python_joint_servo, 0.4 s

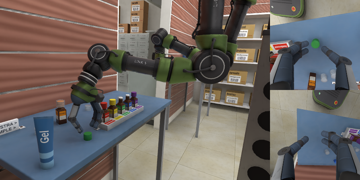R joints -21 4 112 -37 -107 -110, 469 -129 942, -3 7 -100, -45 89 7, 34, tips 0 -26 145, 12 25 147, -12 25 147. L joints 34 -11 109 -30 -77 -123, 341 452 836, 0 -6 -100, 1 100 -6, 34, tips 0 26 146, 12 -25 147, -12 -25 147. Torso joints 686. Base. Camera -155 765 1091, 66 -72 -22, -73 -68 4
right.servo_j([-0.367, 0.067, 1.953, -0.652, -1.866, -1.920])
right.gripper.move(0.034)
right.move_thumb(0.000, -0.026, 0.145)
right.move_index(0.012, 0.025, 0.147)
right.move_middle(-0.012, 0.025, 0.147)
left.servo_j([0.592, -0.188, 1.901, -0.526, -1.347, -2.144])
left.gripper.move(0.034)
left.move_thumb(0.000, 0.026, 0.146)
left.move_index(0.012, -0.025, 0.147)
left.move_middle(-0.012, -0.025, 0.147)
torso.move(0.686)
base.move(0.000, 0.000, 0.000)

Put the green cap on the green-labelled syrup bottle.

right.servo_j([-0.236, 0.056, 1.974, -0.637, -1.825, -2.006])
right.move_index(0.012, 0.026, 0.146)
